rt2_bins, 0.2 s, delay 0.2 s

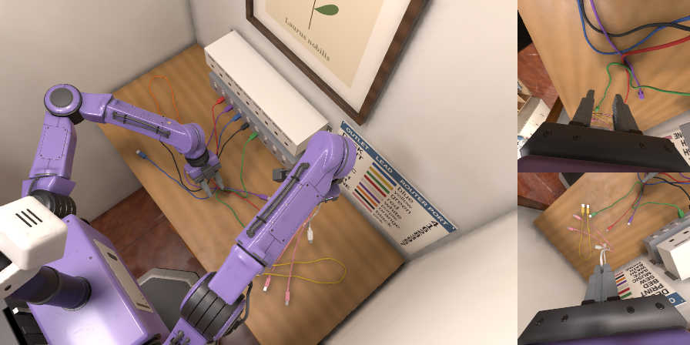R 587 -150 403, 1 0 -100, 40 92 0, 4. L 462 118 108, -2 -47 -88, 100 -2 -1, 34. Base. Camera 290 -302 1220, 26 31 -91, 78 -63 1

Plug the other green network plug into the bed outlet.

0 128 128 128 128 128 158 255 128 128 128 128 128 128 161 128 128 128
